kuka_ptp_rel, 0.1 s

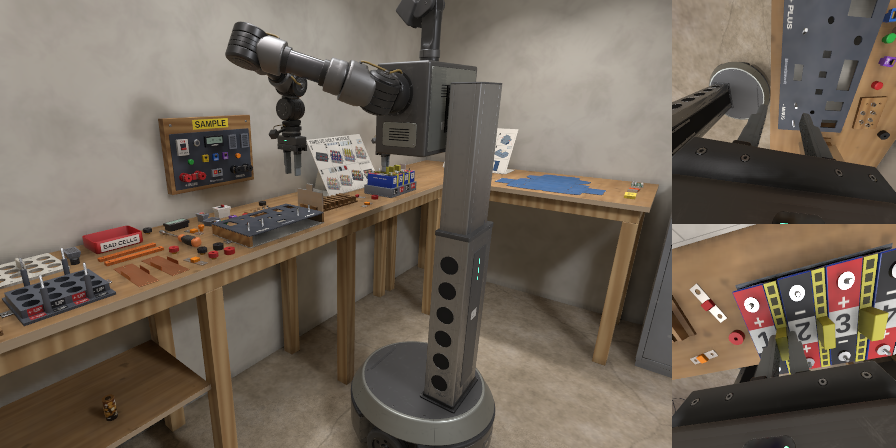R joints 101 56 -124 103 -65 1 -43, 475 -431 974, 0 0 -100, -2 -100 0, 13. L joints 117 41 -123 134 -66 5 77, 401 281 1072, 0 0 -100, 98 -18 0, 46. Torso joints 843. Base. Camera -596 1266 1321, 60 -74 -30, -78 -63 0

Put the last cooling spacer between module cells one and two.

R: PTP_REL {A1 -0.25, A2 -0.18, A3 -0.04, A4 -0.35, A5 0.07, A6 0.15, A7 -0.13}
R: GRIP(0.1)
L: PTP_REL {A1 -0.04, A2 -0.01, A3 -0.01, A4 -0.14, A5 0.01, A6 0.03, A7 -0.12}
